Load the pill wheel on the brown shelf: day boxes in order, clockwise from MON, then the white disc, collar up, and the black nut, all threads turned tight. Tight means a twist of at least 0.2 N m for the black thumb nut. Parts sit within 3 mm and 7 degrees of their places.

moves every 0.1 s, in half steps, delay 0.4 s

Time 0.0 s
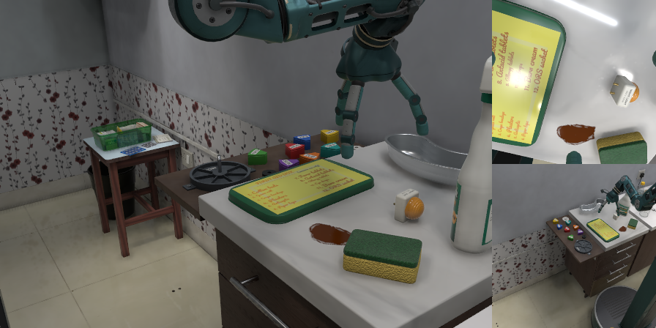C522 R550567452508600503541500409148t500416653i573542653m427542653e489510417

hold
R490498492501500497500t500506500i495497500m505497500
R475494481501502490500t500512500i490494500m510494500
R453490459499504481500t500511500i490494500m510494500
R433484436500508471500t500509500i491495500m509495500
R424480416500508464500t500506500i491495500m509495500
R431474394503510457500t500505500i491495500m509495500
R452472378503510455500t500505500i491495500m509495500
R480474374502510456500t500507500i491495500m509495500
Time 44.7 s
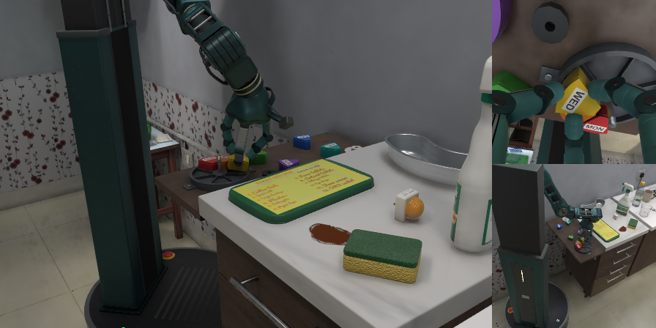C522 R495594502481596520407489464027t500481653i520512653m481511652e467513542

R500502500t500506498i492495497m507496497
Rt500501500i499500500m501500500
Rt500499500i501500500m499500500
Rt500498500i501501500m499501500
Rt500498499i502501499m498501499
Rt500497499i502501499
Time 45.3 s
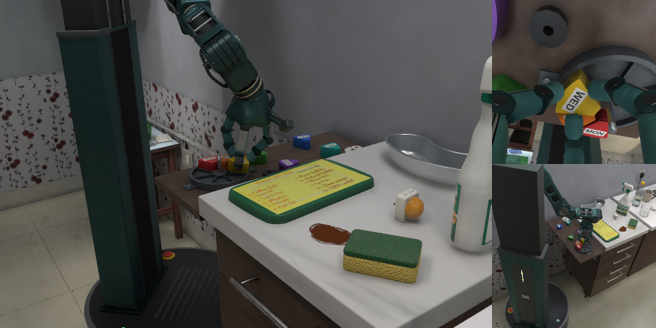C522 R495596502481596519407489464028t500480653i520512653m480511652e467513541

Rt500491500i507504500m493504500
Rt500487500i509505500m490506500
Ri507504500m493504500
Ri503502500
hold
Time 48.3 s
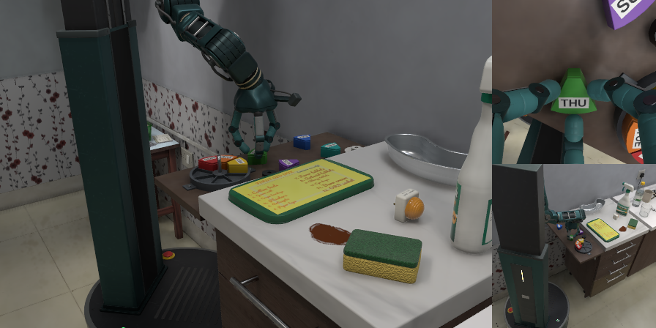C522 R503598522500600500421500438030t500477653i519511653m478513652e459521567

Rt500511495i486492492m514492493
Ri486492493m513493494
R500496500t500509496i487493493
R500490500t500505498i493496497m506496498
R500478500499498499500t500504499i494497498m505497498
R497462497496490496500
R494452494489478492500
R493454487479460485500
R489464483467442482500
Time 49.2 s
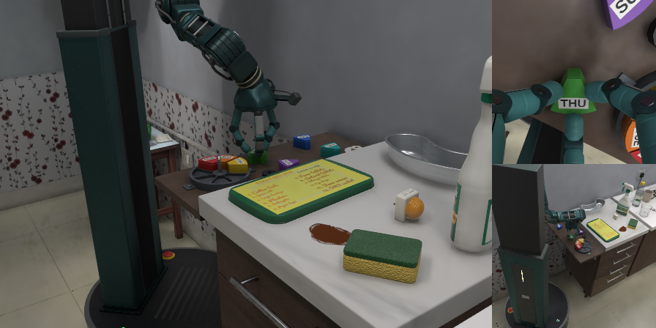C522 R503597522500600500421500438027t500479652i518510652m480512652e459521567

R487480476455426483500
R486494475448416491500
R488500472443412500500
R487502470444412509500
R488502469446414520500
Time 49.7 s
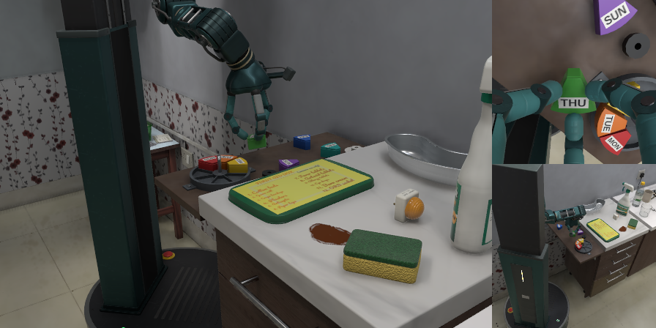C522 R501586518515598483446494416028t500478652i518510653m480512652e455522573

R488500469454418530500
R490498468464418540500
R488500466472418545500
R490500465483418551500
R490500465496416552500
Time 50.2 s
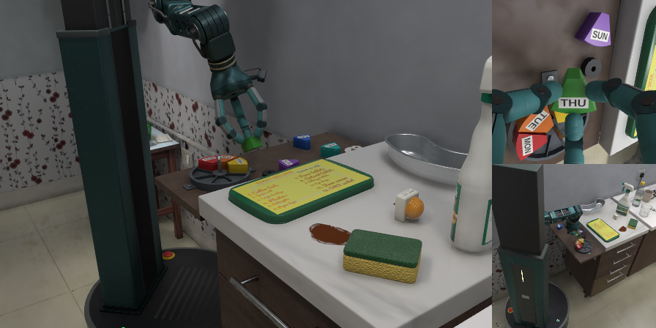C522 R498586511532585459512454412028t500478652i518510653m480512652e453522578

R491498463508412552500
R488500463520408551500
R490502465531408545500
R491502466539412538500
R493502470540424525500
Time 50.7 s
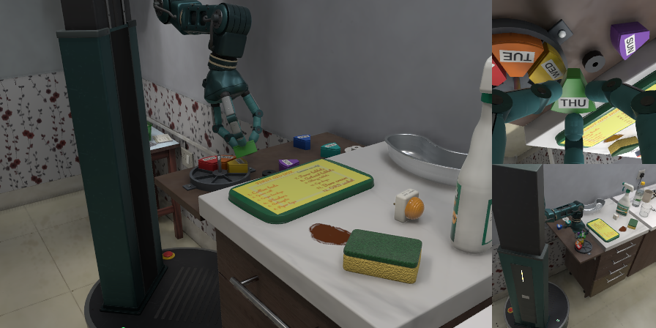C522 R495586501526591468587463466028t500478652i518510653m480512652e460521567

R493500476535440515500
R494500486524458507500
R497500494514476503500
R499500499507490501500
hold
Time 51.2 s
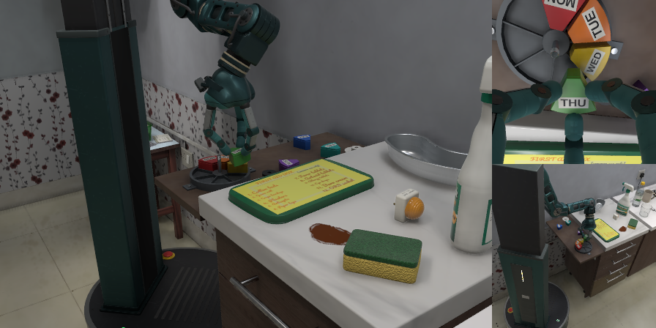C522 R492587494506600506595493529028t500478652i518510653m480512652e470516550

hold
hold
R501512501493500499500
R504520504490498496500
R503526506
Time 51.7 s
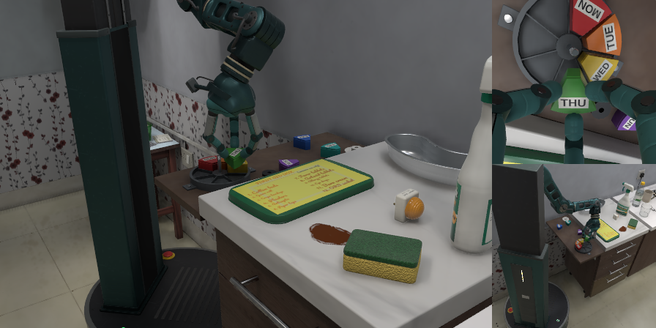C522 R491587493499598520587491548028t500478652i518510653m480512652e474512544

R501524501496500499500
R500522500
R500518497
R500512497
R499508499
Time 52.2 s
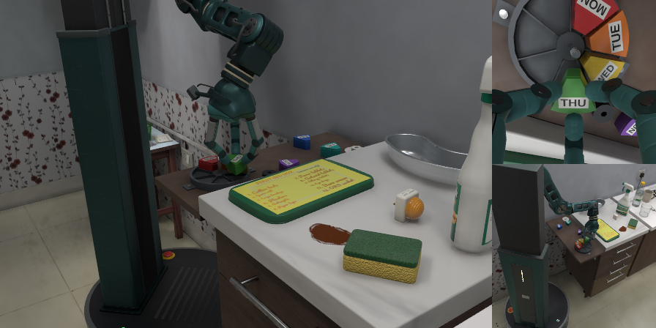C522 R492592493501599515587492548028t500478652i518510653m480512652e473513546

R500504500500500500500
hold
hold
Rt500504498i495497497m504497498
R500502500t500501499i498499499m501499499
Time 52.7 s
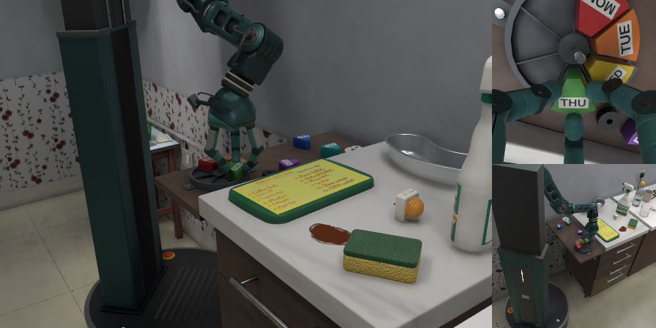C522 R492595493501599515587492548027t500478652i518510653m480512652e473513545

Rt500499500i501500500m499500500
Rt500499500i501501500m499501500
Rt500498500i502501500m498501500
Rt500497500i502501500m498501500
Rt500494500i506503500m495503500
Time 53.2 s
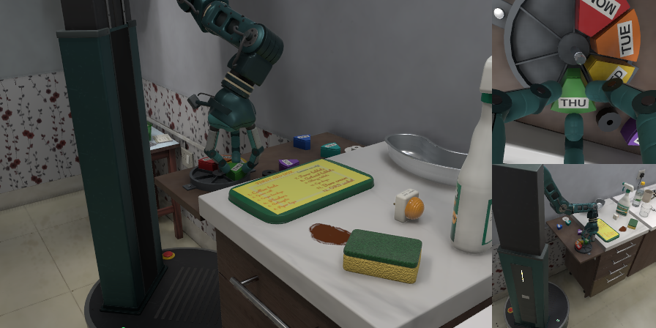C522 R492595493501599515587492548029t500478652i518511652m479512652e474513545

Rt500489500i510506500m490505500
R500500500m492504500
Rm496502500
hold
R500498500
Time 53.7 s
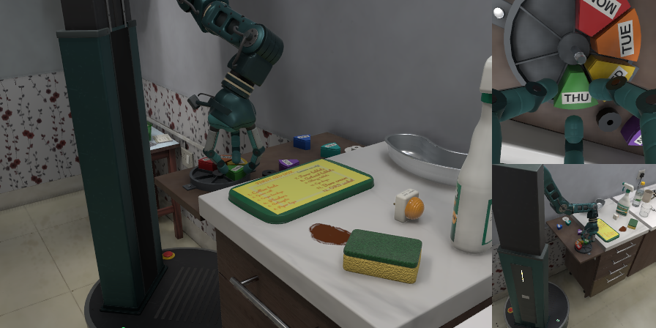C522 R492595493501599515587492548038t500473652i523513653m475514652e474513545

R500490500
R503480503499498499500
R511470508493496496500
R527468521482492490500
R546474536467486485500
R566484553459478476500
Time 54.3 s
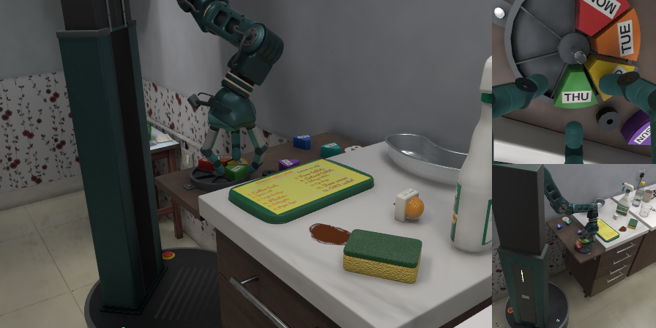C522 R492594493501599515587492549054t500465652i530517653m470517652e473513546

R587494566454472469500
R602498573460468472500
R610500574474464480500
R612502571491462494500
R615504568509462514500
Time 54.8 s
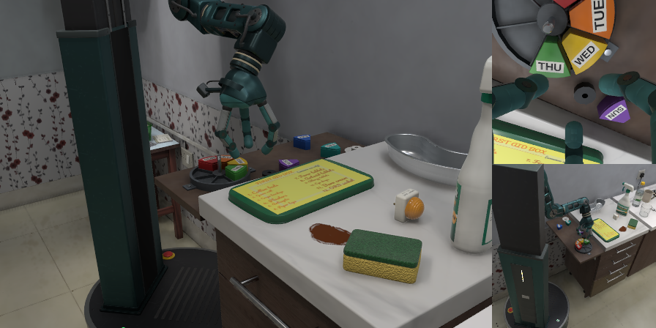C522 R501588499511599495581494559054t500465652i530517653m470517652e466519562

R611504564519466530500
R597504556520470537500
R573504543517478534500
R548500528513484527500
R526500517509490517500
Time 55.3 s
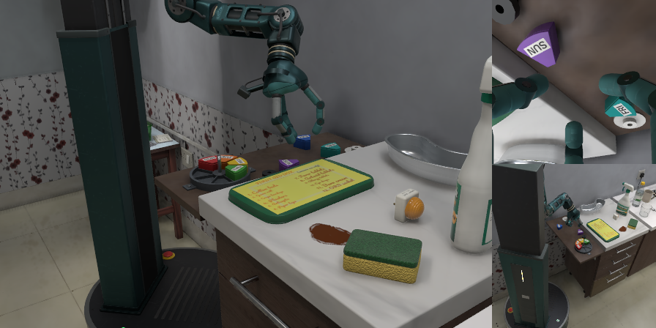C522 R532587519523596486555499583054t500465652i530517653m470517652e474519568

R510500507
hold
hold
R500516500t500504500i496498500m503498500
R500532500t500505500i495497500m504498500
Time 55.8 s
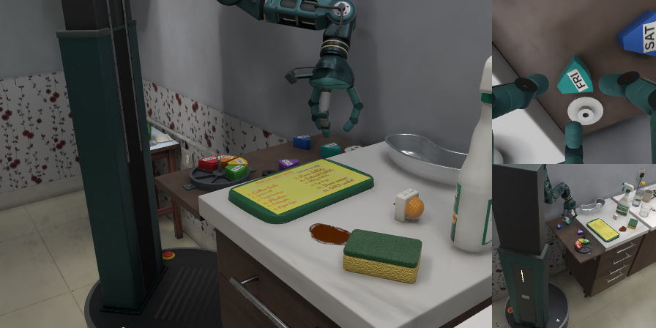C522 R546588528500600500542500591054t500465652i530517653m470517652e493511564

R500540500
R500538500t500505500i495497500m504498500
R499530499t500505500i495497500m504498500
R500518500
R500508500t500505500i495497500m504498500
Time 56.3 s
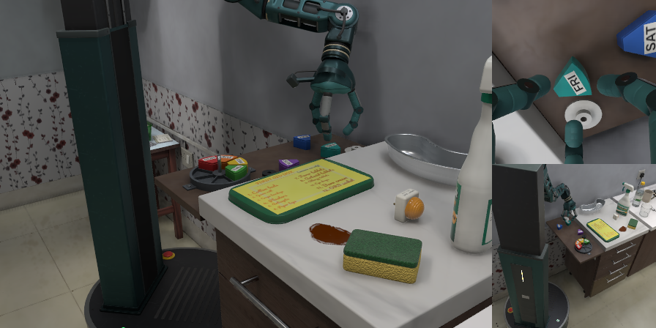C522 R546593528500600500541500591046t500469652i527516653m472516652e496509563

Rt500504500i495497500m504498500
Rt500504500i495497500
Rt500499500i500500499m504498500
Rt500499500i500500499m504498500
Rt500501500i498499499m501500500
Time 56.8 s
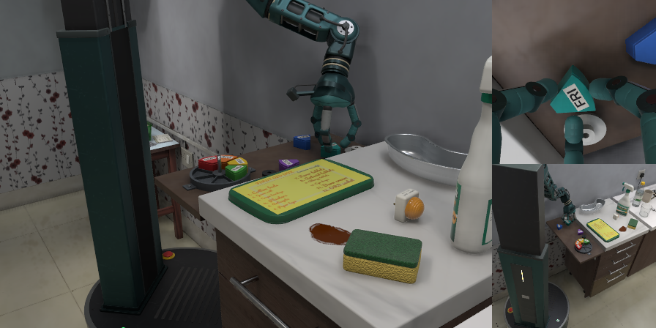C522 R546598528500600500541500591033t500476652i521512653m477513652e499507562

Rt500506498i492495497m504497498
Rt500509497i488493496m508495496
Ri489493495m509495495
R500492500t500508497
R500482500500502500500m509495496
R494466497499508496500t500508497i489494495
R487454493496518490500i489494495
